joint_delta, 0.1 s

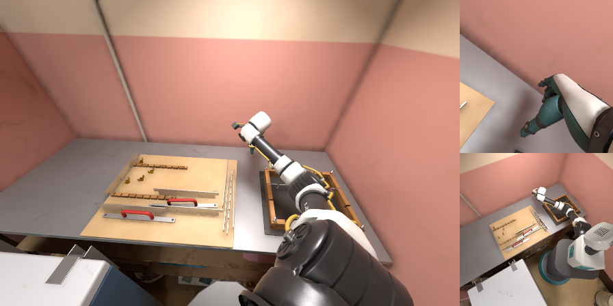R joints 19 55 81 26 -73 41, 466 -652 115, 0 -5 -100, 67 -74 4, 72, tips 15 -12 123, 16 106 124, 6 43 74, -10 40 66, -22 39 59. Torso joints 358. Base. Head -45 38. Camera 66 -68 630, 53 -56 -64, -71 -70 2

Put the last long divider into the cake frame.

R483514516531517477491t500509502i499491502m500500500r500500500l500500500 B500500500
